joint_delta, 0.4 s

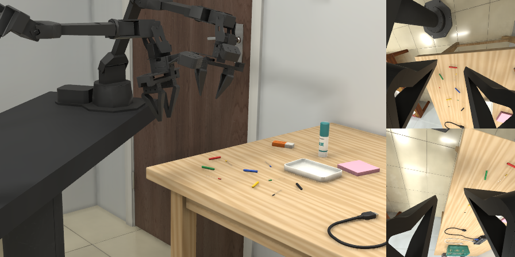R joints 51 32 62 -11 83 61, 419 -89 167, 19 -7 -98, 16 99 -4, 45. L joints 29 29 67 15 87 -32, 461 189 163, -16 -20 -97, 84 48 -24, 45. Camera 861 -1506 548, -24 93 -27, 97 26 1

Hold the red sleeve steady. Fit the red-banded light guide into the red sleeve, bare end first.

R499581436444453565500 L491615379570516165500
